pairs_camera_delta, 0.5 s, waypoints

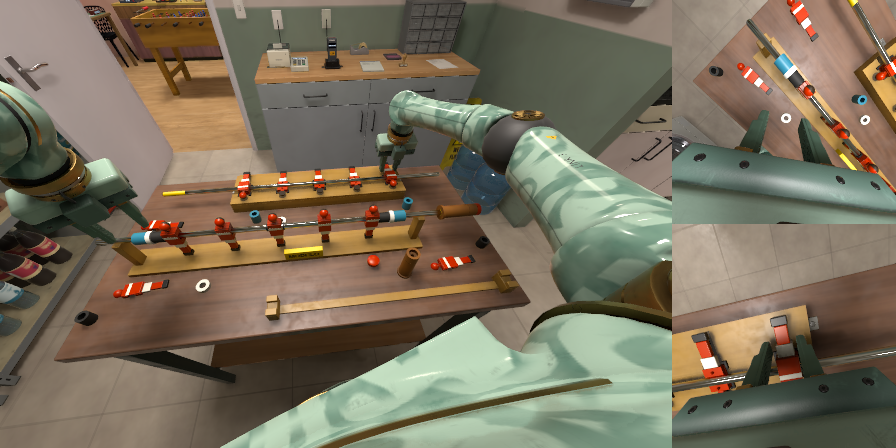R 175 -190 750, -2 48 88, 99 -10 8, 34. L -375 7 397, -13 51 85, 74 -52 42, 42. Base. Head -23 50. Camera 523, 0 -64 -77

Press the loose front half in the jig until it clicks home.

R: position x=+1 y=-5 z=-19 rotation rx=+0.1 ry=+0.0 rz=+0.1 | L: grip=+1 | base forward=+0 left=+0 turn_left=+0.0
